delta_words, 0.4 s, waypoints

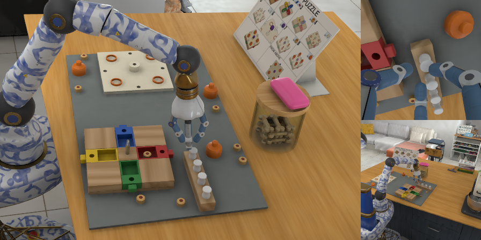R 118 1052 1173, 13 99 -11, 85 -17 -51, 26, tips 0 -21 147, 18 11 147, -18 10 147. Base. Camera 1152, 6 64 77, 100 -9 0

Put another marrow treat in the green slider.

R right 139 down 23 away 17 tipaway 3 ccw 21 tipleft 4 close 1t500500500i499499500m501500500 B500500500
